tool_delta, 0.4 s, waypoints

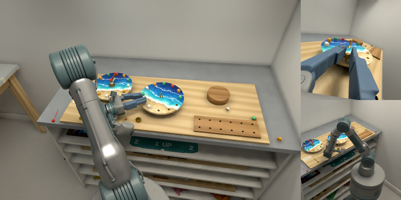R -69 698 706, 92 3 39, 39 0 -92, 14. Base. Camera 789, -4 71 71, 100 5 0

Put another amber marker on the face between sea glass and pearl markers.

R494500500500500500497
